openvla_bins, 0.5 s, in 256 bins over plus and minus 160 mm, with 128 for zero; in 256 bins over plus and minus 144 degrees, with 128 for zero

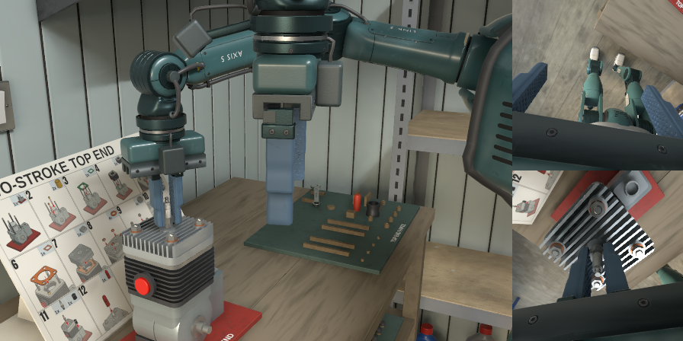R -131 67 790, 1 96 29, 88 -15 45, 15. L 29 15 491, 0 96 29, 17 -29 94, 110. Base. Camera 516, 0 -96 -29

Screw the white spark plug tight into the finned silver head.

128 128 128 128 176 143 0 128 128 128 128 128 128 255 128 128 128
